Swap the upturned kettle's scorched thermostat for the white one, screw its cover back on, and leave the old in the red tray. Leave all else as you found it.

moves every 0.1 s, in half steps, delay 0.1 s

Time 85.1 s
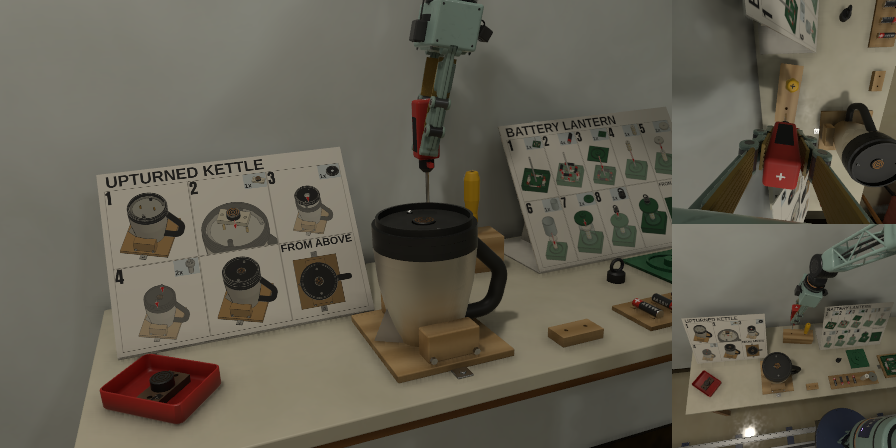C516 R542547513479598497513500401041e614376455

R502516498
hold
hold
R500498498
hold
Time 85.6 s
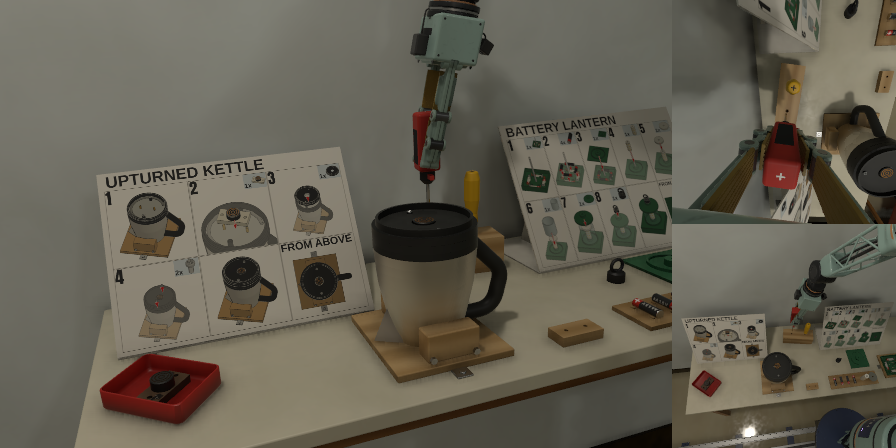C516 R543550513479598498513501401041e612378457

hold
hold
R500510498
R502524496
R502540498
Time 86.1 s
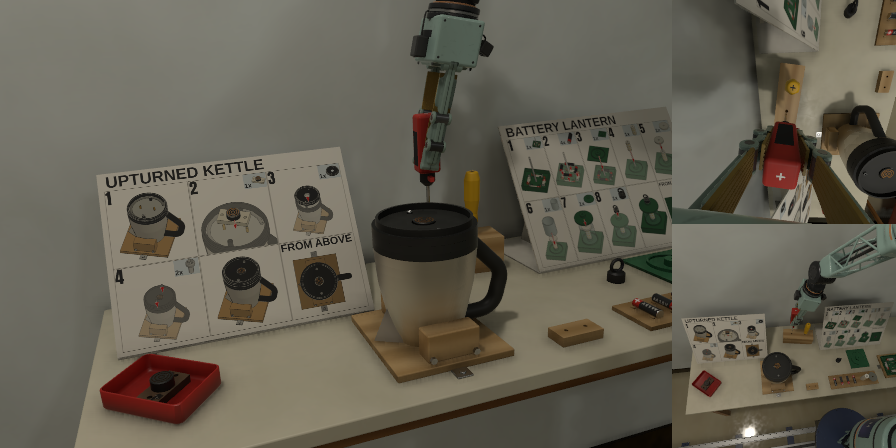C516 R543552512479598498513501401041e611379457

R502548498
R500556500
R500558500
R500550500
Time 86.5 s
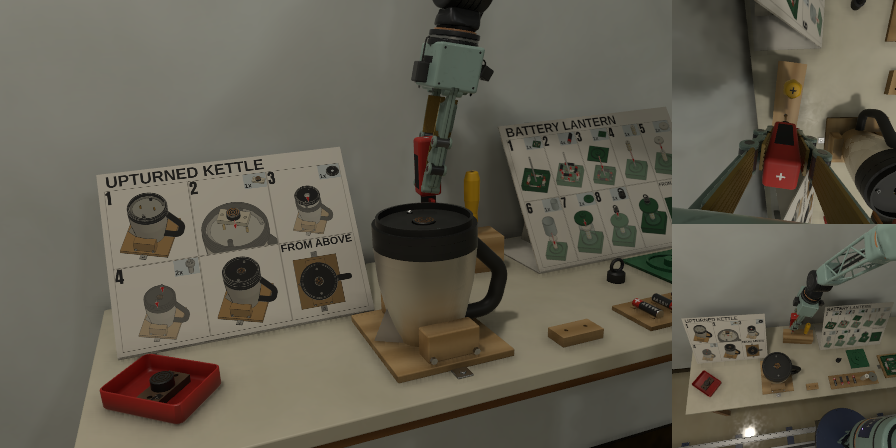C516 R543564512479598498513500401041e607384462

R500538500
R500526500500500500500
R500516498
R500506498
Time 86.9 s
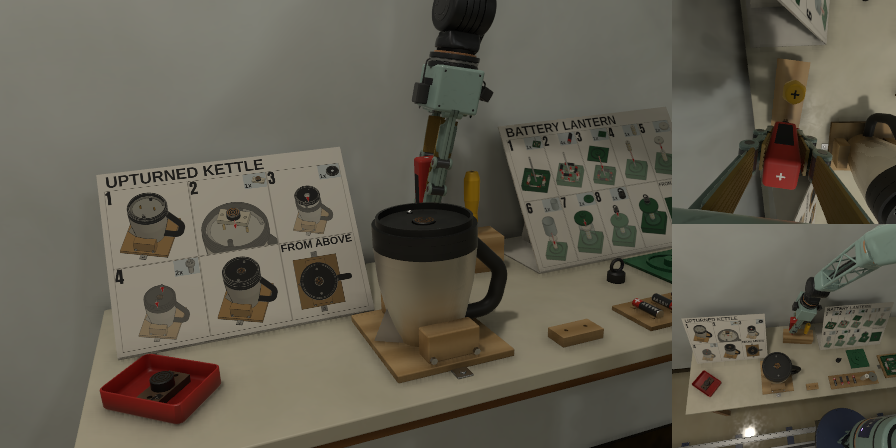C516 R543572512479598497513500401041e603390466

R500502500500500500526
hold
hold
hold
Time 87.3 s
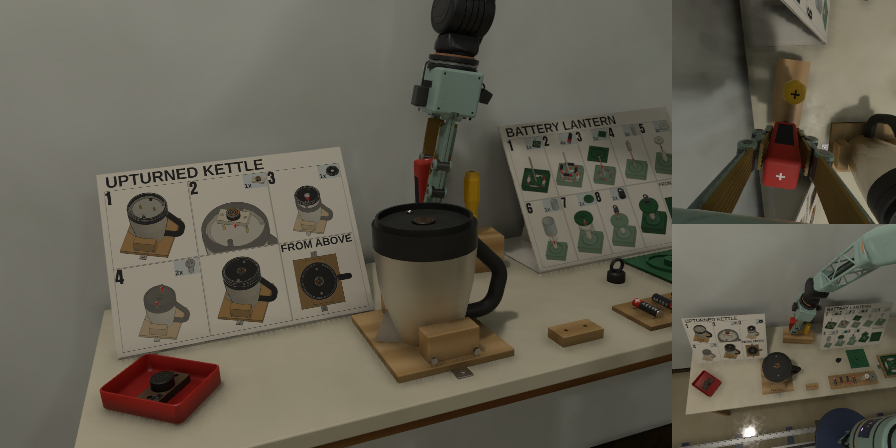C516 R543572512480598497514500401052e603390467

hold
hold
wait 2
R500486500500500500540
R500466500500500500540
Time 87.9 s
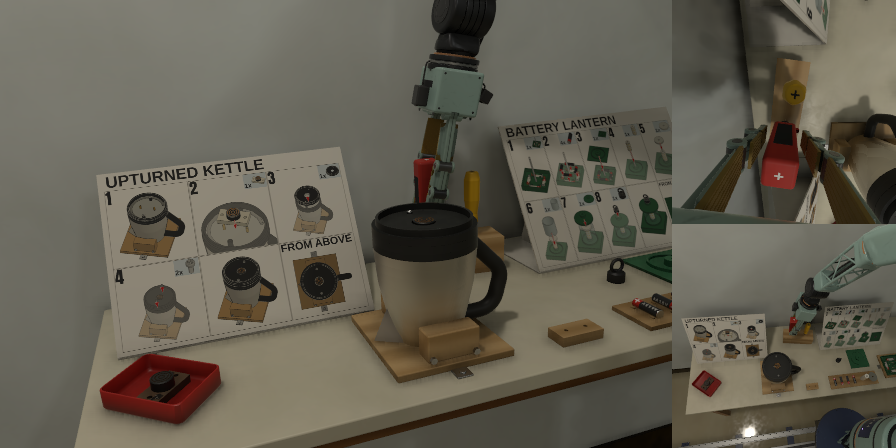C516 R543572512480598497514500401068e603390467

R500436498500500500540
R500416500
R502404500
R502402500
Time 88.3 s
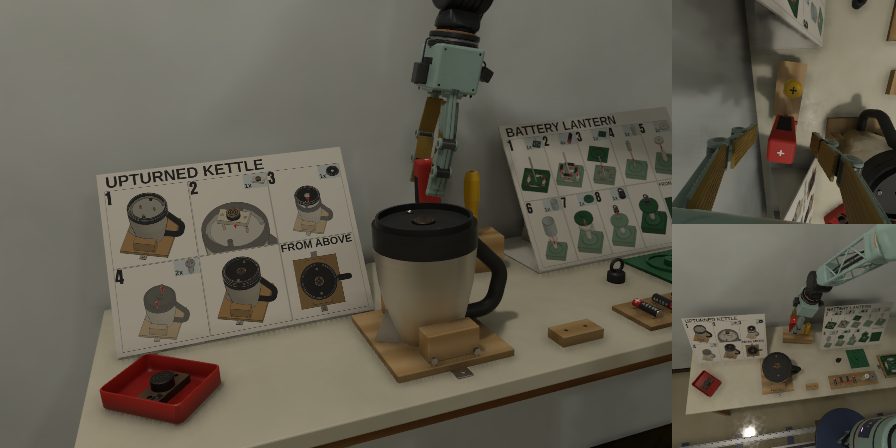C516 R543560512479598498513501401109e608383461

R505404493500500496500
R515408485499500494533
R531420469499500486500
R546434455500500480540
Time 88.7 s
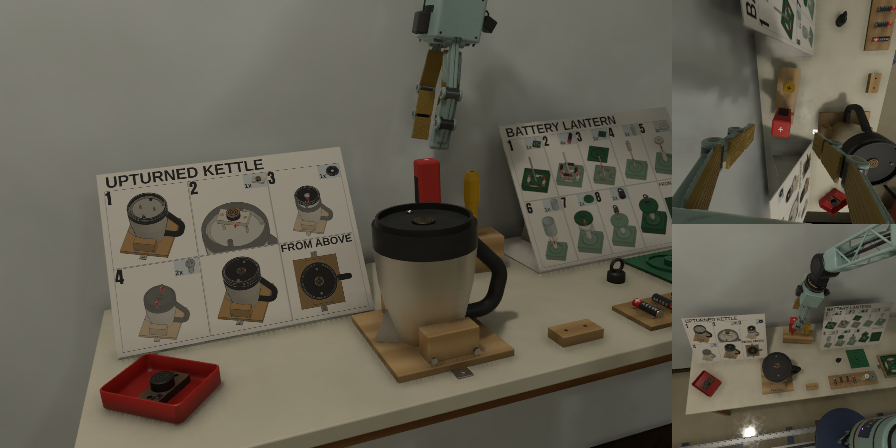C516 R544541511480598499513501401113e617372450

R550450451502500478528
R548462455502500478530
R533476469500500482500
R520486480499498486500
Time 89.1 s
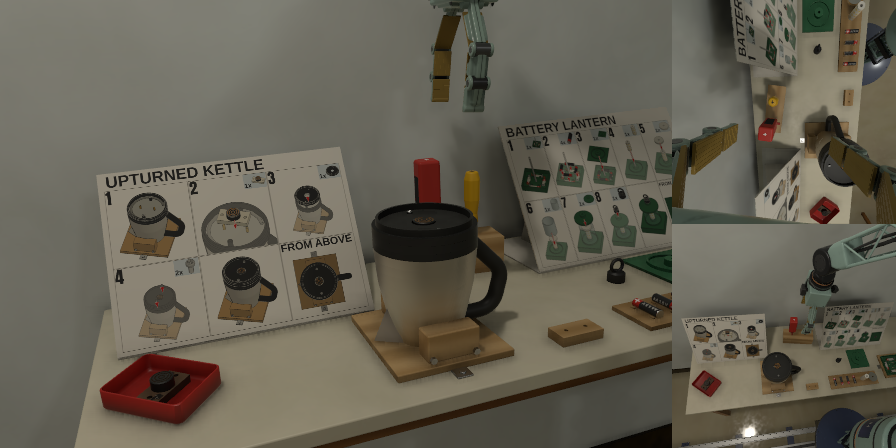C516 R555527501494600501513502401170e623364438

R509494491
hold
hold
R500502500
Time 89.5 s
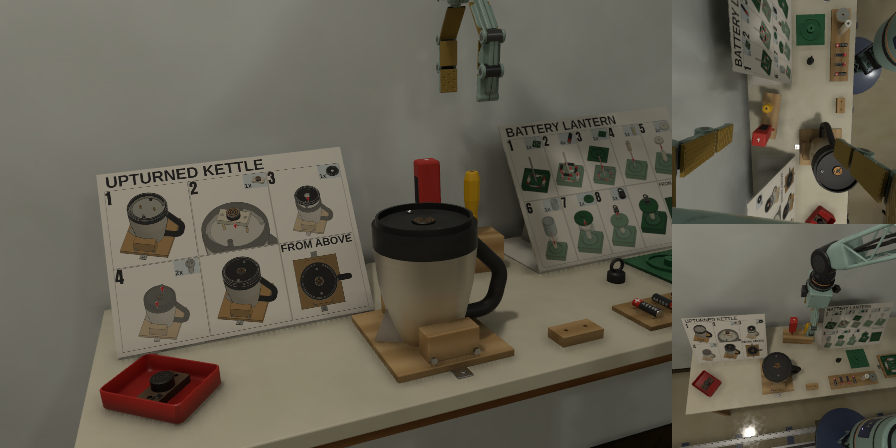C516 R558525498499600501514501401176e623363436

hold
hold
hold
hold
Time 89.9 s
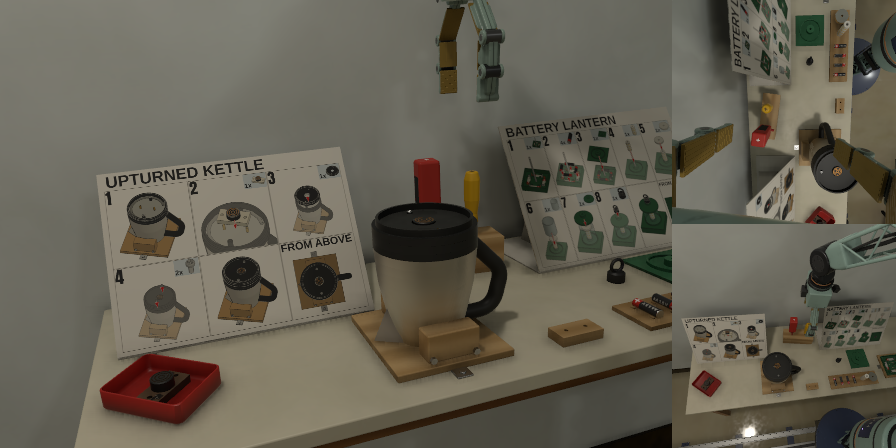C516 R558525498500600500514500401176e623363436

hold
hold
hold
hold
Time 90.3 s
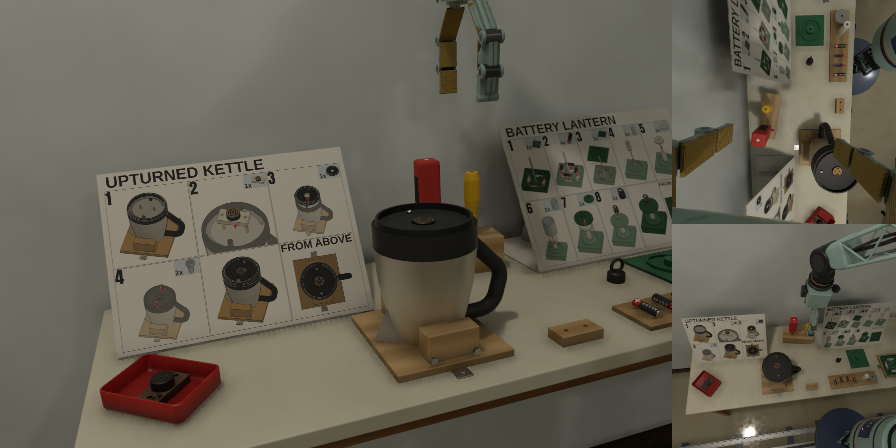C516 R558525498500600500514500401176e623363436

done
